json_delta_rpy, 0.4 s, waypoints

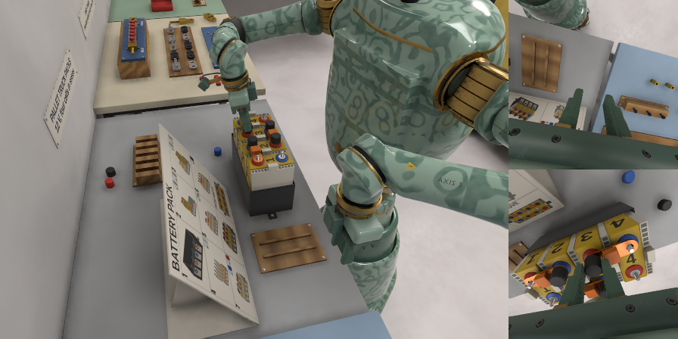R 364 -155 201, -19 7 -98, -34 -94 0, 26. L 364 300 216, 0 0 -100, 17 99 0, 32. Base. Camera 675 588 772, -30 -67 -68, -91 40 1

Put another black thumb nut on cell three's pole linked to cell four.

{"right": {"position": {"x": -2.4, "y": -0.7, "z": -3.4}, "rotation": {"roll": 0.3, "pitch": 0.3, "yaw": -53.7}, "grip": 0.00}, "left": {"position": {"x": 0.1, "y": 0.3, "z": 0.0}}}
